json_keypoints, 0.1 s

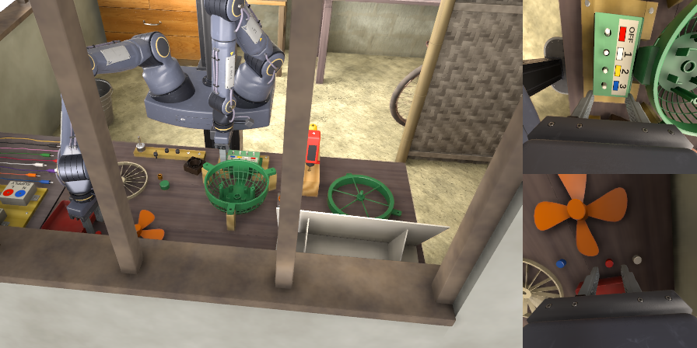R 640 -243 58, 0 0 -100, 98 -20 0, 40. L 281 90 55, 1 0 -100, 100 0 1, 57. Base. Camera 1465 325 1085, -73 -7 -68, -10 99 1
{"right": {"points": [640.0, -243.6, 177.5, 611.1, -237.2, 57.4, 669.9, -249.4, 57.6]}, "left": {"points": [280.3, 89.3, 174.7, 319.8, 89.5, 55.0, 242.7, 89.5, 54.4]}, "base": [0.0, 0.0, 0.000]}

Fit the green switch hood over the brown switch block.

{"right": {"points": [639.0, -244.8, 158.5, 609.9, -238.5, 38.4, 668.8, -250.7, 38.6]}, "left": {"points": [281.4, 88.9, 174.4, 315.8, 89.2, 54.3, 246.6, 89.3, 54.4]}}
